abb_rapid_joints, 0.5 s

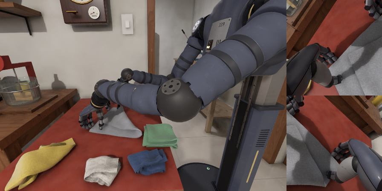R joints 23 14 -22 91 8 -74 23, 592 -176 818, -3 -1 -100, 100 -1 -3, 40, tips 15 19 124, 21 74 125, 4 75 125, -13 75 122, -28 77 109. L joints 54 14 -69 67 39 -53 27, 638 12 816, -3 2 -100, -89 45 3, 41, tips 14 -19 124, 21 -74 125, 4 -74 125, -13 -75 121, -27 -77 110. Torso joints 734. Base. Camera 417 548 1161, -1 -94 -35, -100 2 -3
T_ROB_R: MoveAbsJ [22.8,14.0,-21.8,90.8,7.8,-74.4,22.5], vmax, fine, tool0;
T_ROB_R: g_MoveTo 40.1;
T_ROB_R: Set_thumb [14.8,19.3,124.2];
T_ROB_R: Set_index [21.0,74.1,125.1];
T_ROB_R: Set_middle [3.9,74.8,125.0];
T_ROB_R: Set_ring [-12.8,74.9,121.5];
T_ROB_R: Set_little [-27.6,77.1,109.4];
T_ROB_L: MoveAbsJ [54.4,13.9,-69.2,66.7,39.2,-53.3,26.5], vmax, fine, tool0;
T_ROB_L: g_MoveTo 40.5;
T_ROB_L: Set_thumb [14.5,-18.7,124.4];
T_ROB_L: Set_index [21.0,-74.3,125.4];
T_ROB_L: Set_middle [4.1,-74.2,125.4];
T_ROB_L: Set_ring [-12.5,-74.9,121.4];
T_ROB_L: Set_little [-27.2,-76.6,109.5];
Set_torso [733.5];
Set_base [0.0,0.0,0.0];

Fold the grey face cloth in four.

T_ROB_R: MoveAbsJ [22.7,13.9,-21.9,90.2,7.8,-73.8,22.5], vmax, fine, tool0;
T_ROB_R: g_MoveTo 40.5;
T_ROB_R: Set_thumb [14.7,19.5,124.2];
T_ROB_R: Set_index [21.1,74.1,125.1];
T_ROB_R: Set_ring [-12.8,74.8,121.6];
T_ROB_R: Set_little [-27.5,76.5,109.4];
T_ROB_L: MoveAbsJ [54.2,13.7,-69.2,66.0,39.2,-52.8,26.2], vmax, fine, tool0;
T_ROB_L: g_MoveTo 39.7;
T_ROB_L: Set_thumb [14.8,-19.5,124.4];
T_ROB_L: Set_index [21.0,-74.6,125.5];
T_ROB_L: Set_middle [4.1,-74.1,125.4];
T_ROB_L: Set_ring [-12.5,-75.2,121.4];
T_ROB_L: Set_little [-27.0,-76.8,109.5];
